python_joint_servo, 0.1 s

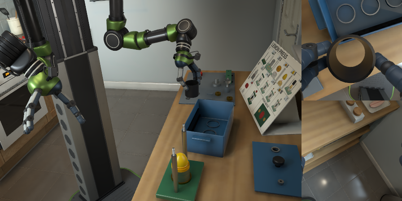R joints 33 -11 135 41 -105 53, 455 -356 333, 67 -24 -71, 1 -95 32, 126, tips 0 -75 146, 12 74 147, -12 74 147. L joints 26 -16 119 44 -102 67, 400 271 185, 32 1 -95, 1 -100 -1, 52, tips 0 35 145, 12 -34 147, -12 -35 147. Torso joints 828. Base. Camera 1102 -579 707, -67 58 -47, 69 72 -9
right.servo_j([0.583, -0.193, 2.357, 0.718, -1.836, 0.921])
right.gripper.move(0.126)
right.move_thumb(0.000, -0.075, 0.146)
right.move_index(0.012, 0.074, 0.147)
right.move_middle(-0.012, 0.074, 0.147)
left.servo_j([0.451, -0.283, 2.075, 0.773, -1.780, 1.177])
left.gripper.move(0.052)
left.move_thumb(0.000, 0.035, 0.145)
left.move_index(0.012, -0.034, 0.147)
left.move_middle(-0.012, -0.035, 0.147)
torso.move(0.828)
base.move(0.000, 0.000, 0.000)

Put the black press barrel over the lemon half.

left.servo_j([0.238, -0.237, 2.071, 0.786, -1.746, 1.262])
left.gripper.move(0.038)
left.move_thumb(0.000, 0.024, 0.143)
left.move_index(0.012, -0.026, 0.146)
left.move_middle(-0.012, -0.026, 0.146)
